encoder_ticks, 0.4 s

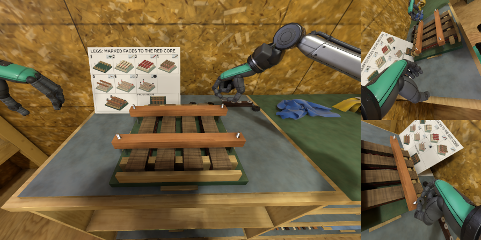R joints 107 53 -76 94 99 -71 -4, 580 -161 521, -4 2 -100, 69 72 -1, 9, tips 18 30 106, 18 63 108, 6 44 65, -10 42 58, -22 41 52. L joints 72 75 -26 90 111 -99 -44, 474 390 558, 0 0 -100, -44 90 0, 55, tips 15 -12 124, 21 -82 126, 4 -81 125, -13 -82 122, -28 -84 109. Torso joints 168. Base. Head 0 26. Camera 191 0 741, 78 0 -63, 0 -100 0
3262,2649,1186,3112,3169,1241,2004,9,18,30,106,18,63,108,6,44,65,-10,42,58,-22,41,52,2871,2898,1749,3070,3312,918,1544,55,15,-12,124,21,-82,126,4,-81,125,-13,-82,122,-28,-84,109,168,0,0,2048,2048,2342

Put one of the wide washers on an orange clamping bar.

3246,2643,1191,3090,3199,1233,1997,5,17,32,105,18,59,106,6,45,65,-10,41,59,-21,41,53,2870,2899,1749,3070,3312,918,1543,55,15,-12,124,21,-82,126,4,-82,125,-13,-82,122,-28,-84,109,168,0,0,2048,2048,2342
